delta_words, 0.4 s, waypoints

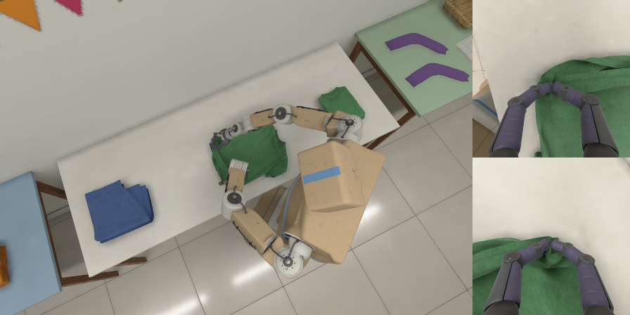R -168 1480 595, -67 74 -6, -14 -4 99, 0, tips 0 -10 144, 0 6 144. L -57 1479 364, -17 99 3, -42 -10 90, 0, tips 0 9 144, 0 -6 143. Base. Camera 1512, -2 94 33, 100 2 0

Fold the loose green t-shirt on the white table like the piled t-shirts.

R right 0 open 39t500480502i500524503 L right 0 tipaway 0 open 39t500521502i500476503 B500500500
